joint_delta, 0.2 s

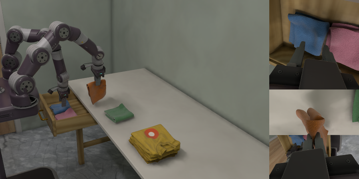R joints -12 37 1 94 23 43 -6, 513 -38 938, 7 28 -96, 3 -96 -28, 10. L joints -17 17 66 88 -49 22 65, 335 172 742, -1 30 -95, 1 -95 -30, 48. Torso joints 656. Base. Camera -76 -1563 1648, 45 79 -42, 88 -48 3

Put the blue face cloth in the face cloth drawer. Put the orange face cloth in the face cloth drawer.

R500500500500502500498495 L507473468546531501462500 B500500500
